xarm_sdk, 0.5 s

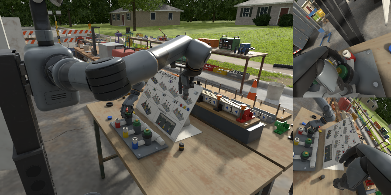R 520 -362 369, -1 0 -100, 54 84 0, 46, tips 17 16 124, 26 78 125, 6 78 125, -13 40 67. L 456 81 88, 0 0 -100, 91 41 0, 66, tips 17 -7 124, 27 -89 125, 6 -90 125, -13 -41 59. Base. Camera -14 -903 665, 49 78 -39, 85 -53 0
right.set_servo_cartesian([520.2, -361.7, 368.6, -179.9, -0.3, 147.5])
right.set_gripper_position(403)
right.move_thumb(17.0, 15.7, 123.9)
right.move_index(26.3, 77.7, 124.7)
right.move_middle(5.6, 77.7, 124.6)
right.move_ring(-13.1, 40.3, 66.5)
left.set_servo_cartesian([455.9, 81.3, 88.2, -180.0, -0.1, 114.2])
left.set_gripper_position(584)
left.move_thumb(16.5, -7.0, 123.9)
left.move_index(27.4, -88.9, 124.7)
left.move_middle(5.6, -90.0, 124.9)
left.move_ring(-13.4, -41.2, 58.5)
base.move(0.0, 0.0, 0.0)

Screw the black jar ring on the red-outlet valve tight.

right.set_servo_cartesian([520.0, -361.1, 368.9, -179.9, -0.3, 147.5])
right.set_gripper_position(404)
right.move_thumb(17.1, 15.7, 123.9)
right.move_index(26.8, 77.7, 124.7)
right.move_middle(5.6, 77.6, 124.6)
right.move_ring(-13.2, 40.3, 66.3)
left.set_servo_cartesian([453.7, 82.9, 87.9, -179.6, -0.1, 164.7])
left.set_gripper_position(609)
left.move_thumb(16.6, -4.8, 123.8)
left.move_index(27.6, -88.7, 124.7)
left.move_middle(5.6, -89.0, 124.9)
left.move_ring(-13.2, -40.5, 66.2)
